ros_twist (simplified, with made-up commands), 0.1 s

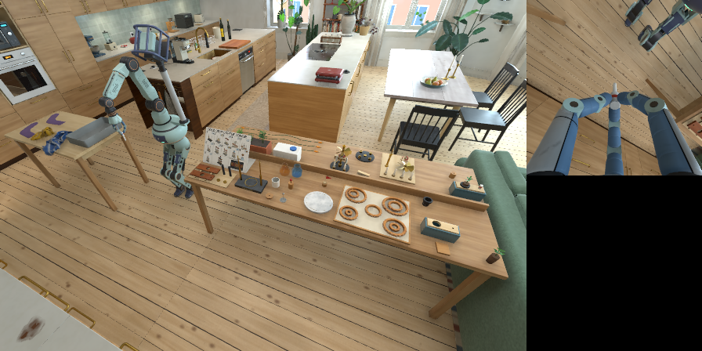R 362 -33 300, 1 0 -100, -17 99 0, 10, tips 0 -13 146, 12 7 146, -11 7 146. Base. Camera 1413 1701 1236, -68 -32 -66, -39 92 -5

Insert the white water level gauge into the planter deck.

twist: {linear: {x: 0.000, y: 0.000, z: 0.000}, angular: {x: 0.00, y: 0.00, z: 0.00}}
gripper: {position: 0.000}
thumb: {thumb_x: 0.000, thumb_y: 0.000, thumb_z: 0.000}
index: {index_x: 0.000, index_y: 0.000, index_z: 0.000}
middle: {middle_x: 0.000, middle_y: 0.000, middle_z: 0.000}
cmd_vel: {linear: {x: 0.313, y: 0.000}, angular: {z: 0.00}}
